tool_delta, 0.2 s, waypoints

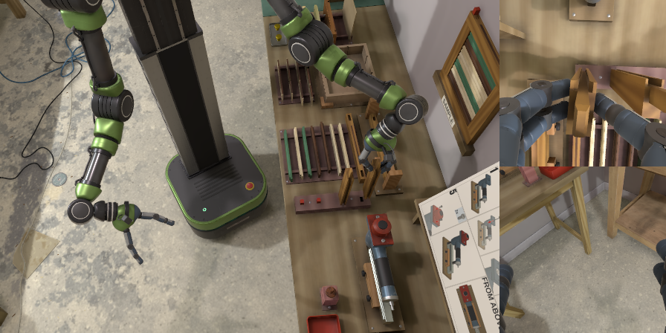R -382 1208 428, 68 56 -48, -61 6 -79, 126, tips 0 -75 146, 12 74 147, -12 74 147. L 317 1142 627, 4 97 -24, -100 4 -1, 14, tips 0 15 144, 12 -16 146, -12 -16 146. Base. Camera 1395, -6 87 49, 100 7 0

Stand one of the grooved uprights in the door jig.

R500500500 L496472510506505552486t500480490i500518493m500517493 B500500500
